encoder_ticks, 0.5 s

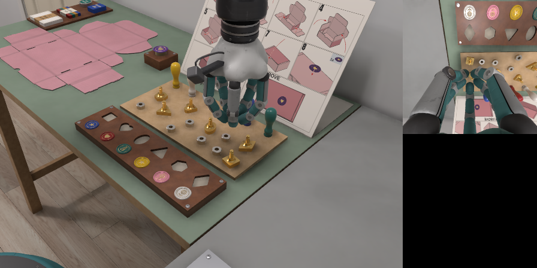R joints 28 47 83 0 50 -77, 611 -291 126, 0 0 -100, 65 76 0, 16, tips 0 -16 147, 15 -5 147, 9 12 147, -9 13 146, -15 -5 147. Torso joints 726. Camera 248 -753 527, 43 67 -61, 85 -53 1
2365,2581,2989,2046,2619,1170,16,0,-16,147,15,-5,147,9,12,147,-9,13,146,-15,-5,147,726

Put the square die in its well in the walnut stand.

2367,2617,2982,2053,2592,1199,16,0,-16,147,15,-5,147,9,13,147,-9,13,147,-15,-5,147,726
